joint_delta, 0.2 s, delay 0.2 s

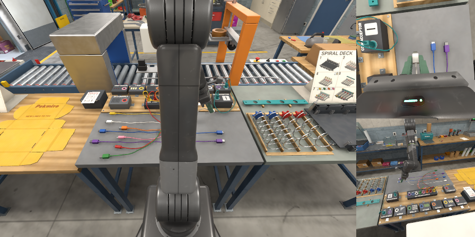R joints 1 27 103 -34 55 111, 480 -161 954, 0 -46 -89, -100 0 0, 17. Torso joints 407. Base. Head 0 45. Camera -88 0 1452, 71 0 -71, 0 -100 0

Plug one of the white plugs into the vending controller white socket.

R501463428727566341483
